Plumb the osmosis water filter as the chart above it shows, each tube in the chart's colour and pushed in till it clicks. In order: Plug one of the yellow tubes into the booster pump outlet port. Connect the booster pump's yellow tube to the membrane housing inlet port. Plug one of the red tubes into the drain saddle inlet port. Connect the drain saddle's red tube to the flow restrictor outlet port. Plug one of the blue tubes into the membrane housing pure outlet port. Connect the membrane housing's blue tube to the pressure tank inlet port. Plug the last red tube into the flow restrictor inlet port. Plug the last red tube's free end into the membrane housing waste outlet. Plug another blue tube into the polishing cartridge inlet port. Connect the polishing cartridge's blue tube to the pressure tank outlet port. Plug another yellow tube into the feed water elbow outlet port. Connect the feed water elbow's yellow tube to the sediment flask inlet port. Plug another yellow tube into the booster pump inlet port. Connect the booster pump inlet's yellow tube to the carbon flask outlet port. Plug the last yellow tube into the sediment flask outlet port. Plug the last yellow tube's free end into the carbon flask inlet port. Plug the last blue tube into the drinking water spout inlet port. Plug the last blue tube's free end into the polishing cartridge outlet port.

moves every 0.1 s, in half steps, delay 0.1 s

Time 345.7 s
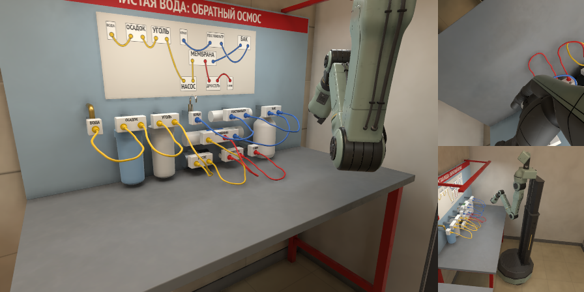C514 R611527513546524585451587502047t520511648i520602650m508553590r487549580e582538400

hold
hold
hold
hold
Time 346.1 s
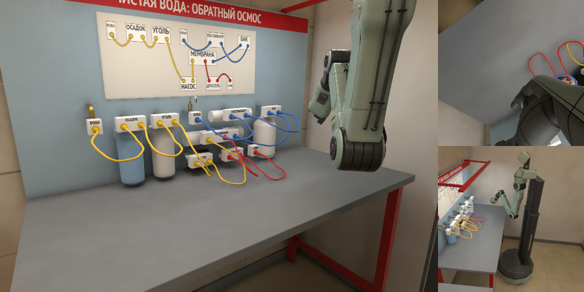C514 R611527513547524585451587502047t519511649i520602650m508553590r487549580e582538400

hold
hold
hold
hold
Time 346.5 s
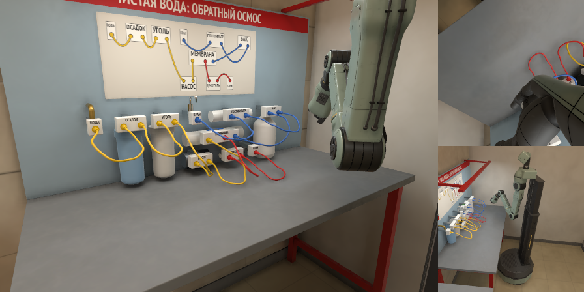C514 R611527513547524585451587502047t519511649i520602650m508553590r487549580e582538400

done
